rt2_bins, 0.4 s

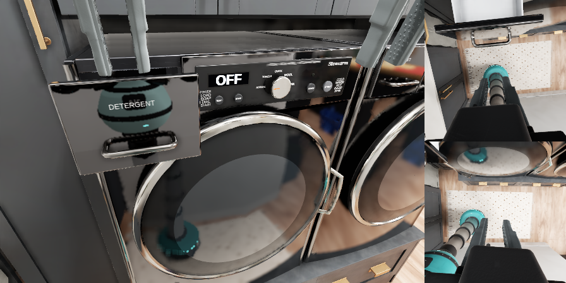R 269 -261 1540, 22 -4 -98, -8 -100 2, 24. L 335 -14 1535, 13 -2 -99, -1 -100 2, 23. Camera 97 -27 1571, 83 -26 -49, -30 -95 0

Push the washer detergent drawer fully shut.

0 187 79 108 121 85 113 254 178 131 80 124 102 127 251
